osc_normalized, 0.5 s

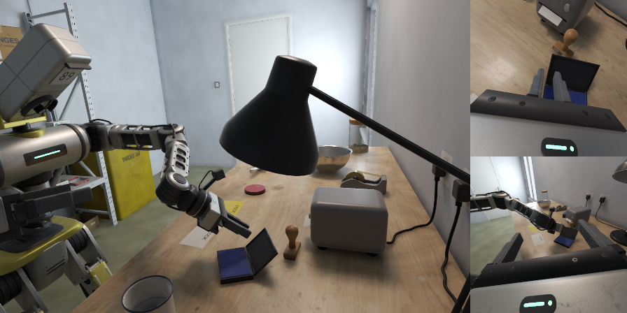R 430 -197 265, 42 90 -7, 90 -40 17, 110. L 630 81 61, 68 36 -64, 46 -89 0, 20. Camera 851 -514 428, -35 90 -26, 94 34 -8

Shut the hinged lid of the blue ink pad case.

[0.000, 0.000, 0.000, 0.000, 0.000, 0.000, -1.00, 0.097, 0.049, -0.028, -0.247, 0.478, 0.001, 0.64]
